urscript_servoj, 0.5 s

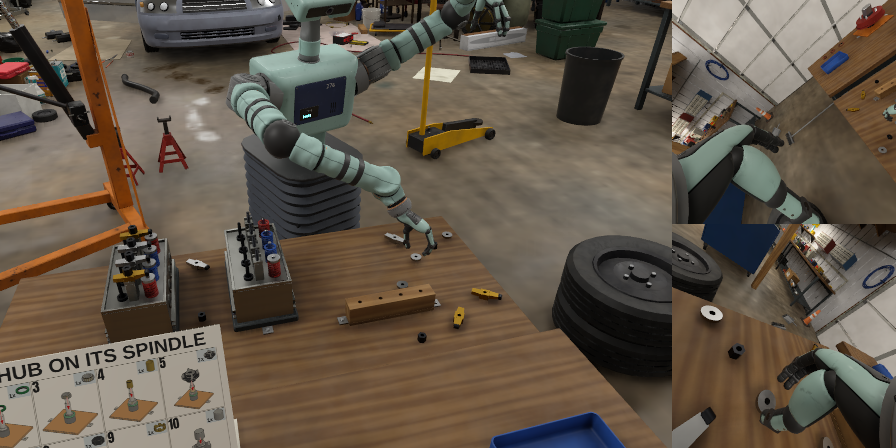R joints 93 34 -99 79 -134 44 -129, 606 -20 39, 0 0 -100, 91 42 0, 38, tips 13 14 104, 18 65 105, 4 64 105. L joints 128 88 -66 92 142 -124 79, 458 318 536, 0 0 -100, -100 0 0, 81, tips 13 10 103, 18 -89 104, 3 -90 105. Torso joints 216. Base. Camera 1416 -851 834, -69 48 -53, 57 82 -1
servoj([1.6146, 0.5933, -1.7216, 1.3728, -2.3434, 0.7762, -2.2562]) # right
rq_move(135) # right
set_thumb([0.013, 0.014, 0.104]) # right
set_index([0.018, 0.065, 0.105]) # right
set_middle([0.004, 0.064, 0.105]) # right
servoj([2.2303, 1.5332, -1.1587, 1.6080, 2.4762, -2.1722, 1.3765]) # left
rq_move(0) # left
set_thumb([0.013, 0.010, 0.103]) # left
set_index([0.018, -0.089, 0.104]) # left
set_middle([0.003, -0.090, 0.105]) # left
set_torso([0.216])
set_base([0.000, 0.000, 0.0000])

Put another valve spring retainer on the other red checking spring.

servoj([1.5952, 0.5803, -1.7239, 1.3534, -2.3579, 0.7634, -2.2480]) # right
rq_move(137) # right
set_base([0.000, 0.000, -0.0004])
